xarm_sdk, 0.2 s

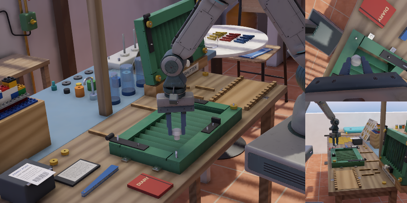R 388 267 885, 0 1 -100, 71 70 0, 30. Base. Camera -575 1304 1608, 66 -64 -40, -72 -69 -6
arm.set_servo_cartesian([387.5, 266.5, 885.3, 179.8, -0.5, 134.7])
arm.set_gripper_position(232)
base.move(0.0, 0.0, 0.0)

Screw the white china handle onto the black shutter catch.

arm.set_servo_cartesian([386.7, 202.3, 894.9, 180.1, 0.0, 151.8])
arm.set_gripper_position(0)
